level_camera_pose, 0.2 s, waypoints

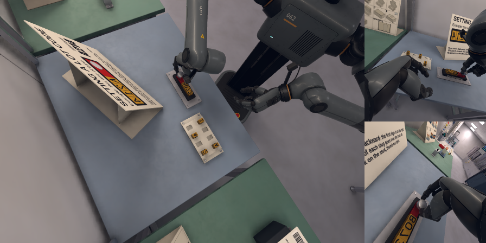R 68 650 410, -1 100 0, -59 -1 81, 11, tips 14 27 123, 25 64 125, 6 44 67, -13 40 59. L 301 594 290, -52 68 51, 59 -15 80, 17, tips 16 -23 123, 26 -70 125, 6 -44 75, -13 -40 66. Base. Camera 715, 11 95 28, 99 -11 0
R517662353499600500441499581011t500500500i500500500m500500500r500500500 L575648322448568551559485580017t500500500i500500500m500500500r500500500 B500500500

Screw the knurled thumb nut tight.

R517662352499600500487500599000t506516496i499486495m500500498r500501498
